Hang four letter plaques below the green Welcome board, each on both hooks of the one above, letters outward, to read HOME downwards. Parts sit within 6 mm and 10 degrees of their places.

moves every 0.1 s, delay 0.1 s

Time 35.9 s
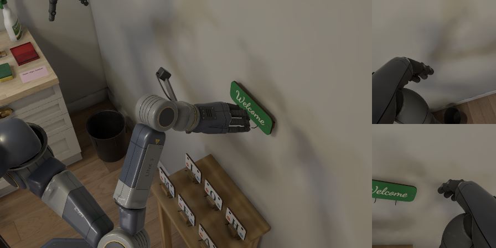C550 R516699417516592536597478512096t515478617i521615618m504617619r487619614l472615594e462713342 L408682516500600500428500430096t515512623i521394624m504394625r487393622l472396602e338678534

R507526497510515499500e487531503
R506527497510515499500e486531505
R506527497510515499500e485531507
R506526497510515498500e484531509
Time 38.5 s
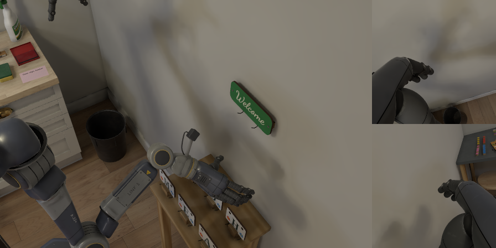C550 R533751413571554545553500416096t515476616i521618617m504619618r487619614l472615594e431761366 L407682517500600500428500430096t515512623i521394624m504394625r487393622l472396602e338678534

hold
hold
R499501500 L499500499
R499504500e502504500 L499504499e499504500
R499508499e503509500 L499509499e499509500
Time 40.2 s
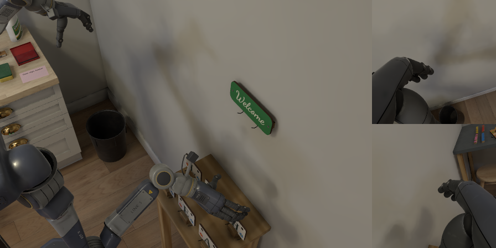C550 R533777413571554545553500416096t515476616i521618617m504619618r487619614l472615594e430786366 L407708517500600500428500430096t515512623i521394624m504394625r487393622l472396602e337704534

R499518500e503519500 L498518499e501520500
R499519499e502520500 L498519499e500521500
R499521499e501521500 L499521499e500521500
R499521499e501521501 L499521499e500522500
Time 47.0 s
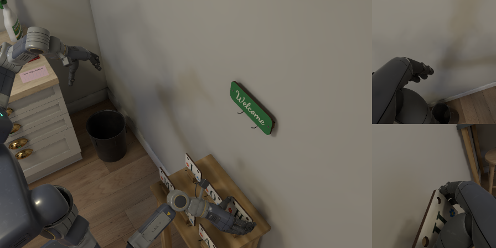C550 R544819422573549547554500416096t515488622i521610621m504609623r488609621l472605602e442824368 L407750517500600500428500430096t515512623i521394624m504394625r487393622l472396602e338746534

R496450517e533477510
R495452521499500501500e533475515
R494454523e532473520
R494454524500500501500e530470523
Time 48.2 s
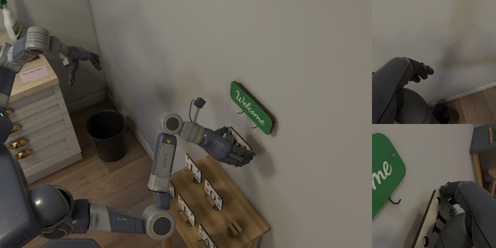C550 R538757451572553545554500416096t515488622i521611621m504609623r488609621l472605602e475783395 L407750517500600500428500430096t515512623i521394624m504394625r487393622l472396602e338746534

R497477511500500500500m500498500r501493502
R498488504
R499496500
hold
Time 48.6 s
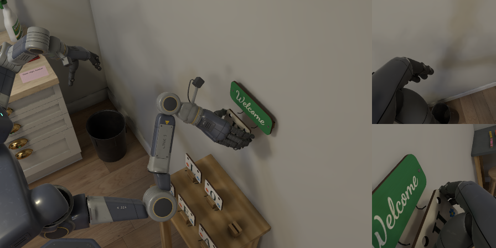C550 R537746457571554545553500415096t515489622i521611621m504609623r488609621l472605602e476774403 L407750517500600500428500430096t515512623i521394624m504394625r487393622l472396602e337746534

hold
hold
hold
R503501504501501497500
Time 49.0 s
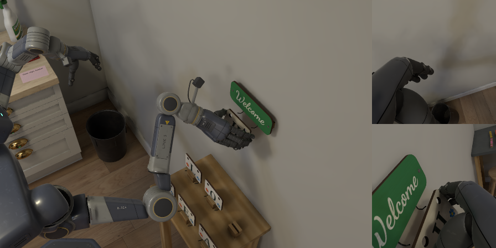C550 R537746457571554545553500415096t515488622i521611621m504609623r488608621l472605602e476774403 L407750517500600500428500430096t515512623i521394624m504394625r487393622l472396602e337746534

R508503508502502495500
R509505509502502495500
R508506508502501496500
R507506506502501497500e499503501
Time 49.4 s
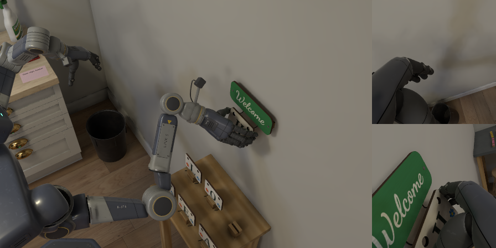C550 R541748460576548544551499414096t515488622i521610621m504609623r488608621l472605602e475775404 L407750517500600500428500430096t515512623i521394624m504394625r487393622l472396602e337746534

R506506504501500497500e500502500
R506506503501500498500
R506506503502500498500
R505505504502500497500
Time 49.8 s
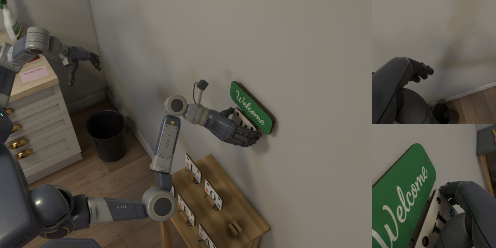C550 R545750462578544545551499414096t515488622i521610621m504609623r488608621l472605602e475777404 L407750517500600500428500430096t515512623i521394624m504394625r487393622l472396602e338746534

R504504503502500496500
R502503501503500496500
R501503500503500496500
hold
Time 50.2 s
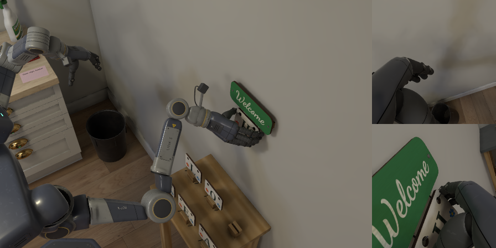C550 R547752464580538547551499414096t515488622i521610621m504609623r488608621l472605602e475780404 L407750517500600500428500430096t515512623i521394624m504394625r487393622l472396602e338746534

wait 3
Rt498505501i500494502r500495501
Rt499502500i500498501m500499500r500498501
Rt500499500i500501500m500501500r500501500l500501499
Rt500498499i500502499m500503499r500503499l500502498
Rt500498499i500501499
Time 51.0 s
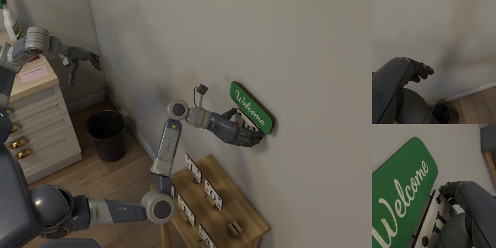C550 R547753464580537547551499414096t516487621i521612621m504609623r488609621l472605602e474781404 L407750517500600500428500430096t515512623i521394624m504394625r487393622l472396602e338746534

Rm500502499l500502499
Ri500501499
Rt500498499i499500500m500501499r500504497l500504497
Rt500495498i500504498m500505497r500507495l500506495
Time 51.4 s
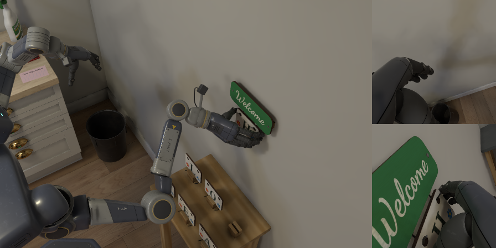C550 R547753464580537547551499414096t516485620i521613620m504612622r488611620l472608600e474781404 L407750517500600500428500430096t515512623i521394624m504394625r487393622l472396602e338746534

R497499498t499492496i500504497m500506496r500507495l500505496
R496499497t499493497
Rt498495498r500502498
Rt500498499i500501500l499504497
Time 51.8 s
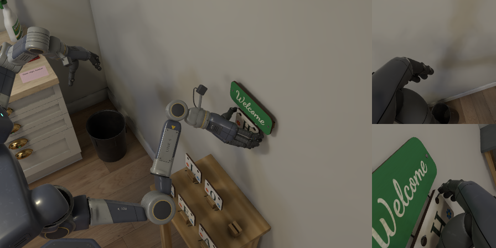C550 R546753464580537547551499414096t515478617i521616617m504617618r488618615l473611597e474781403 L407750517500600500428500430096t515512623i521394624m504394625r487393622l472396602e338746534

Ri500501500
hold
R497499498
R490499494l500501499
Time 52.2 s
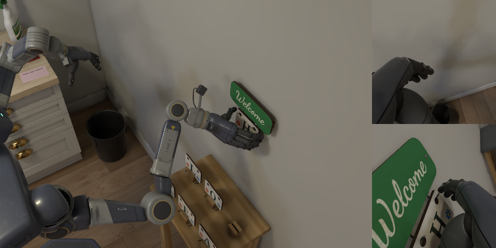C550 R546753463580537547551499414096t515476616i521618617m504618618r488619614l472615595e474781403 L407750517500600500428500430096t515512623i521394624m504394625r487393622l472396602e338746534

R483501489
R478506485e499511488
R476513483500500501500e498515485
R477526485499499502500e494522485
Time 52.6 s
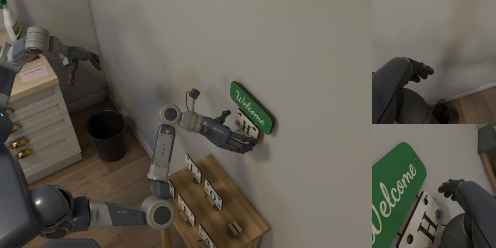C550 R540754459580537547551499414096t515476616i521618617m504618618r488619614l472614595e474785400 L407750517500600500428500430096t515512623i521394624m504394625r487393622l472396602e338746534

R479537486498499503500e490529484
R479542486498500504500e488530484
R479544486498500504500e486530483
R479544486497499504500e483530483
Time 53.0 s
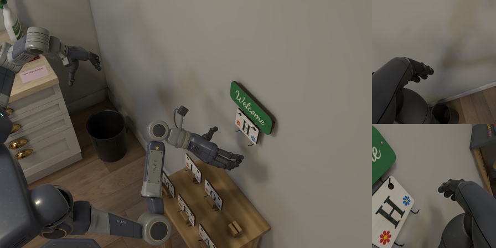C550 R530769453578541547552499414096t515476616i521618617m504618618r488619614l472614595e470797392 L407750517500600500428500430096t515512623i521394624m504394625r487393622l472396602e337746534

R478543486497499504500e480529483
R478543485498499504500e478528482
R479544486498499505500e476528482
R480545486498500505500e473527483
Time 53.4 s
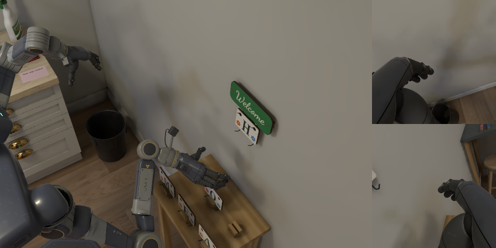C550 R520789447575547546553499415096t515476616i521618617m504618618r488619614l472614595e461810383 L407750517500600500428500430096t515512623i521394624m504394625r487393622l472396602e338746534

R482545488498500504500e471525483
R488546492498499503500e472521485
R496544497e475517489
R502535501499500501500e484510496
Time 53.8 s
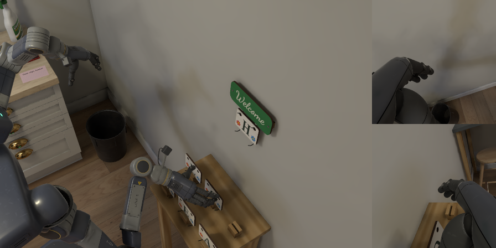C550 R513810442572553545554500416096t515476616i521618617m504618618r488619614l472614595e448821376 L407750517500600500428500430096t515512623i521394624m504394625r487393622l472396602e338746534

R505524503e493504500
R504511502
hold
R499499499
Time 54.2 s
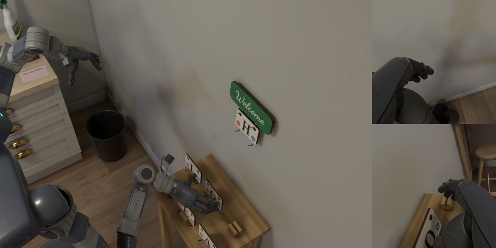C550 R514822443571554545554500416096t515476616i521618617m504618618r488619614l472614595e444824374 L407750517500600500428500430096t515512623i521394624m504394625r487393622l472396602e338746534

hold
R500501500
R506507504
R512514510501499501500
R518522513
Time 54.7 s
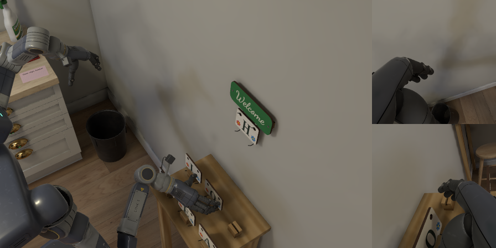C550 R515823444571554545554500416096t515476616i521618617m504618618r488619614l472614595e444824375 L407750517500600500428500430096t515512623i521394624m504394625r487393622l472396602e338746534

R520527514
R515523511e508496507
R509516506
R504508502
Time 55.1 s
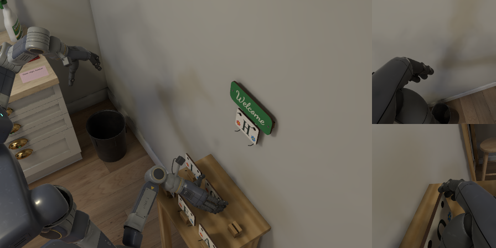C550 R523834450570554546554501416096t515476616i521618617m504618618r488619614l472614595e447823378 L407750517500600500428500430096t515512623i521394624m504394625r487393622l472396602e338746534

hold
hold
Rt500501501i500496503m500497503r500496503l500497503
Rt500505502i500495503m500496503r500495503
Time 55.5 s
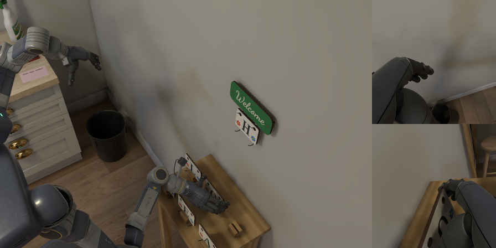C550 R525836450570554546554501416096t515476616i521618617m504618618r488619614l472614595e447823379 L407750517500600500428500430096t515512623i521394624m504394625r487393622l472396602e338746534

Rt500505503m500496503r500495503
Rt500504502i500498500m500500499r500495503l500497502
Rt500507503i500497501m500500499r500497502
Rt500513504i500494502m500498500
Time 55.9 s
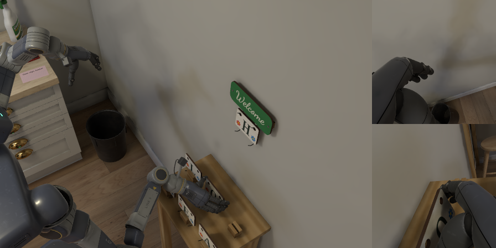C550 R525836450570554546554501416096t515481619i521613619m504615620r488613618l472610598e447823379 L407750517500600500428500430096t515512623i521394624m504394625r487393622l472396602e338746534

Rt500513504i500493503m500497501r500502499l500502499
Rt500512503i500493503m500496502r500498501l500498502
Rt500510502i500493503r500497502
R500500499i500492503m500497501l500496503
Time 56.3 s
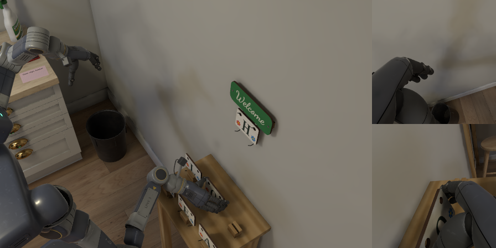C550 R525836451570554546554501416096t515488621i521612620m504611621r488612619l472609599e447823379 L407750517500600500428500430096t515512623i521394624m504394625r487393622l472396602e338746534

Ri500490504m500498501r500497502
R499500499t500510503l500498501
R498500498r500496501
R498500498
R498499499
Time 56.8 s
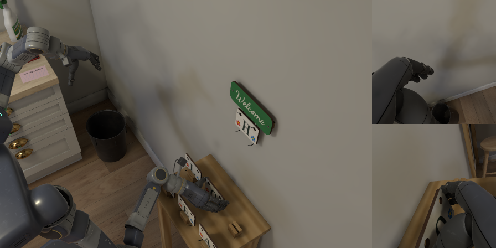C550 R524836450570554546554501416096t516487621i521611621m504609622r488609621l472605602e447823379 L407750517500600500428500430096t515512623i521394624m504394625r487393622l472396602e338746534

R498497499
R498496499t498511502m500499500r500498500
R499495499
R500495500501499499500
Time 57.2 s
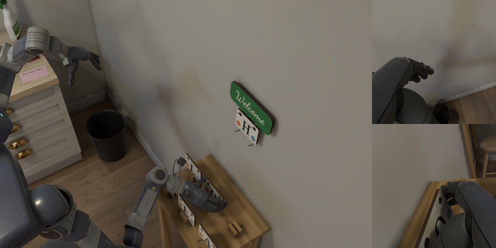C550 R524835450570555546554501416096t516488622i521612621m504610622r487609620l472605601e446823379 L407750517500600500428500430096t515512623i521394624m504394625r487393622l472396602e338746534

R501496500501499497500m500497501r501500500
R501497501501500496500
R502497501502500496500
R502498501503499497500
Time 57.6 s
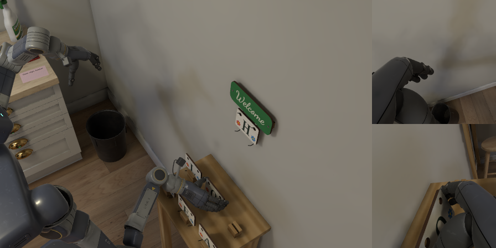C550 R524835450572552546554500416096t514488622i520612620m504610622r488610620l472605601e446823379 L407750517500600500428500430096t515512623i521394624m504394625r487393622l472396602e338746534

hold
R500499500500499499500t500508501r499497501
hold
hold
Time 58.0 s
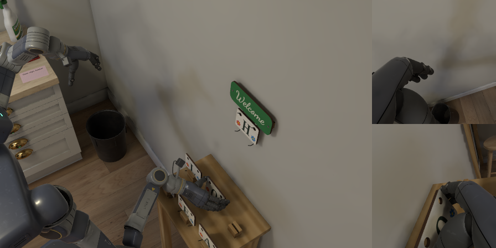C550 R525834451573549547554501416096t514489622i520612620m504610623r488610620l472605601e446824378 L407750517500600500428500430096t515512623i521394624m504394625r487393622l472396602e338746534

R499497499
R500495499
R500491500
R500488500
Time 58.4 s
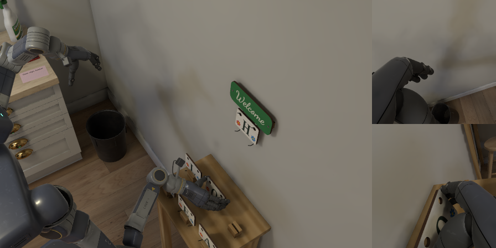C550 R525833451573548548554500416096t515489622i520612620m504609623r487610620l472605601e446824378 L407750517500600500428500430096t515512623i521394624m504394625r487393622l472396602e338746534

R500480500e510493502
R501472501e514490503
R502462502e517487506
R504456502500500501500e521483510
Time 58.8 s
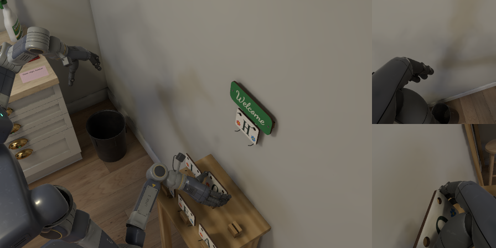C550 R526825451573548548555500416096t515489622i521611621m504610623r487610620l472605601e450821379 L407750517500600500428500430096t515512623i521394624m504394625r487393622l472396602e338746534

R507453504e524479513
R509453505499500501500e525476515
R510454506499500502500t499506501i501491503m499497500r501496501e524473517
R510454506499500502500e522472518
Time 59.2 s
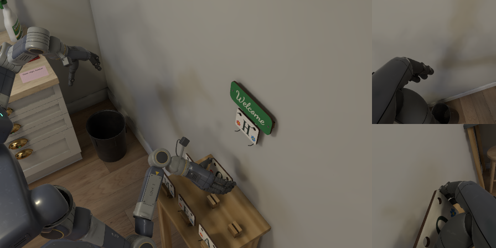C550 R529805453572550547555501416096t515489622i521611621m504610623r487610620l472605601e460812384 L407750517500600500428500430096t515512623i521394624m504394625r487393622l472396602e338746534

R510453506499501501500e521470518
R510453505499501501500e519469518
R510455505e516469517
R509458505500500501500e513470516
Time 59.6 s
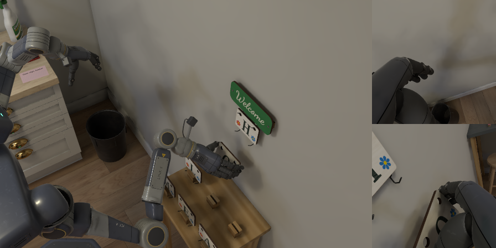C550 R534784456571553546554501416096t515489622i521611621m504609622r488610620l472605601e469799391 L407750517500600500428500430096t515512623i521394624m504394625r487393622l472396602e338746534

R506467504500500501500e510475513
R504478502
R502489500500500500500
R500496499
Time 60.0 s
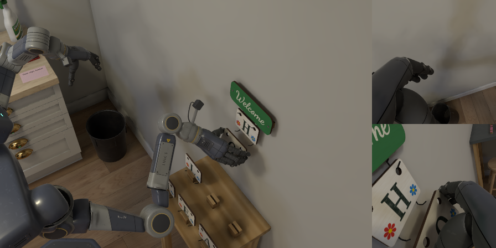C550 R537770458571554546554501416096t515489622i521611621m504609622r488610620l472605601e473788397 L407750517500600500428500430096t515512623i521394624m504394625r487393622l472396602e338746534

hold
hold
hold
R501500502501501497500
R504501504503501495500
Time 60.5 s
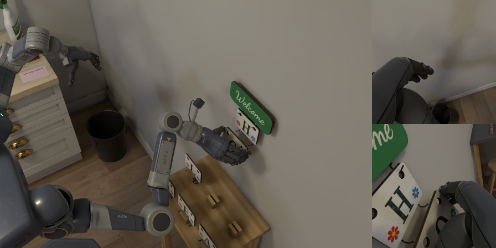C550 R538769458571554546554501416096t515489622i521611621m504609622r488610620l472605601e474788397 L407750517500600500428500430096t515512623i521394624m504394625r487393622l472396602e338746534

R507502505503502494500
R508502505503502493500
R507504505503501495500
R506506504502500497500t500506501i499493502m500497500r499496501
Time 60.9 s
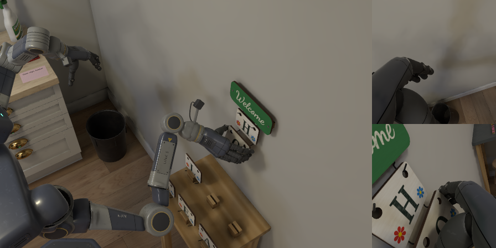C550 R541770460576546546552500414096t515489622i521611621m504609622r488610620l472605601e473790398 L407750517500600500428500430096t515512623i521394624m504394625r487393622l472396602e338746534

R505506504501500498500
R506505503501500498500
R506505503502500498500
R505505503502500497500
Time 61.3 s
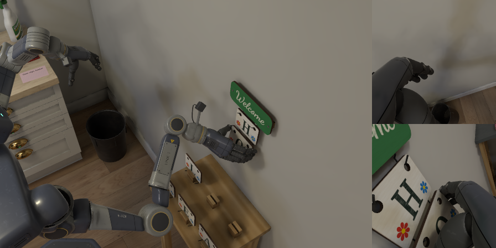C550 R544773463578542547551500414096t515489622i520610621m504609622r487609620l472605601e472792398 L407750517500600500428500430096t515512623i521394624m504394625r487393622l472396602e338746534

R503504502503500496500
R501503501503500495500
R501501500503500495500
R500501500503500495500t498506501i501493503m501498501r501497501
